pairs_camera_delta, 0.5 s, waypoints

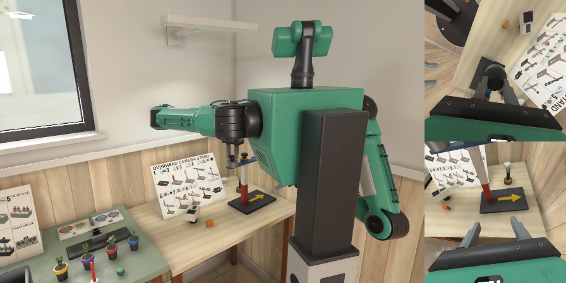R 356 225 1309, -52 49 70, 72 -20 67, 69. L 109 79 1353, 2 96 26, -80 -14 58, 34. Base. Camera 766, -3 -96 -26

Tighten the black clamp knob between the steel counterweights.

R: position x=+0 y=+0 z=+0 | L: position x=+1 y=+0 z=+0 rotation rx=-0.1 ry=-27.4 rz=-7.1 grip=+14 | base forward=+0 left=+0 turn_left=+0.0
